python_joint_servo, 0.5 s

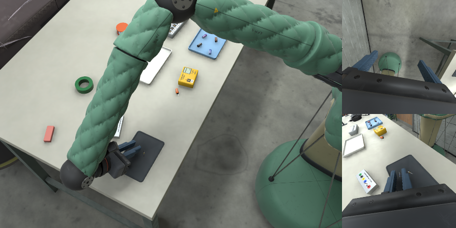R joints -45 135 6 87 144 -110 10, 605 -610 24, -85 14 -50, 17 99 0, 16. L joints 111 24 -87 97 110 -98 75, 717 -46 235, 0 0 -100, 0 -100 0, 110. Torso joints 483. Camera 881 -269 922, -42 -31 -86, -59 80 0
right.servo_j([-0.777, 2.351, 0.097, 1.517, 2.508, -1.919, 0.172])
right.gripper.move(0.016)
left.servo_j([1.935, 0.412, -1.525, 1.693, 1.921, -1.713, 1.314])
left.gripper.move(0.110)
torso.move(0.483)

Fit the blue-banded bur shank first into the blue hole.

right.servo_j([-0.792, 2.350, 0.102, 1.512, 2.506, -1.913, 0.169])
right.gripper.move(0.010)
